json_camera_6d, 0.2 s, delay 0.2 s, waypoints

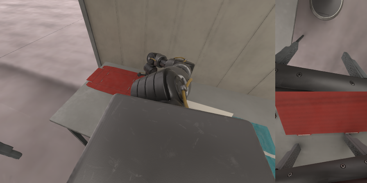R 89 -16 968, 0 67 74, 19 -73 66, 110. L -253 162 185, 0 67 74, -26 72 -65, 110. Base. Head -75 48. Camera 1521, 0 -67 -74
{"right": {"position": [0.089, -0.016, 0.968], "rotation": [-0.982, -0.136, 0.128, 0.186, -0.731, 0.656], "gripper": 0.110}, "left": {"position": [-0.253, 0.162, 0.185], "rotation": [0.966, 0.192, -0.173, -0.259, 0.717, -0.647], "gripper": 0.110}, "base": [0.000, 0.000, 0.000], "head": [-1.309, 0.837]}

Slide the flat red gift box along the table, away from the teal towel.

{"right": {"position": [0.029, -0.023, 0.977], "rotation": [-0.981, -0.143, 0.133, 0.196, -0.729, 0.655], "gripper": 0.110}, "left": {"position": [-0.254, 0.162, 0.185], "rotation": [0.966, 0.192, -0.174, -0.259, 0.717, -0.647], "gripper": 0.110}, "base": [0.000, 0.000, 0.000], "head": [-1.308, 0.837]}
